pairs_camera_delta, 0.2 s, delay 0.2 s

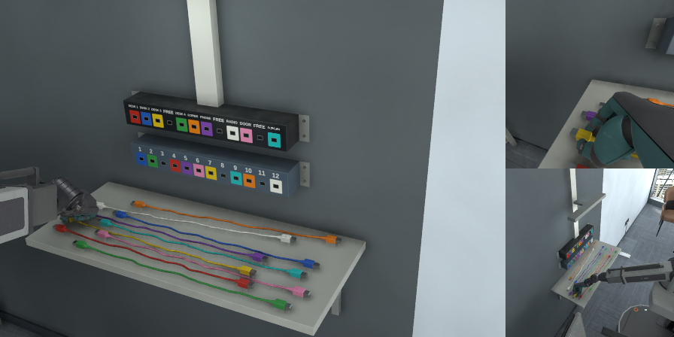R -488 129 1570, -48 62 63, 48 -42 77, 0, tips 17 36 123, 16 64 122, 7 37 87, -8 32 78, -18 32 71. Base. Camera 820, -5 -89 -46

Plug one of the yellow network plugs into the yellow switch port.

position x=+0 y=+1 z=+1 rotation rx=+0.1 ry=+0.0 rz=-0.1 thumb thumb_x=+0 thumb_y=+21 thumb_z=-9 index index_x=+3 index_y=-20 index_z=-5 middle middle_x=+0 middle_y=-2 middle_z=-4 ring ring_x=+0 ring_y=-1 ring_z=-4 little little_x=+2 little_y=-1 little_z=-4 | base forward=+0 left=+0 turn_left=+0.0
